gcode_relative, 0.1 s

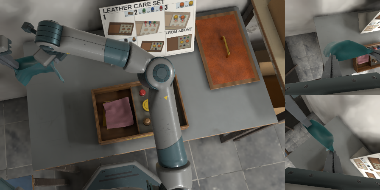R 625 110 318, 20 18 -96, 67 -74 0, 2. L 625 268 319, 0 -14 -99, 0 -99 14, 2. Base. Camera 145 -124 1264, 29 -6 -95, -17 -99 1

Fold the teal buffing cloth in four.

T1 G91 G1 X1.1 Y0.1 Z-6.0 A-0.1 B0.1 C0.9 S0.5
T2 G91 G1 X1.3 Y0.1 Z-5.2 A0.0 B0.5 C-0.1 S0.0
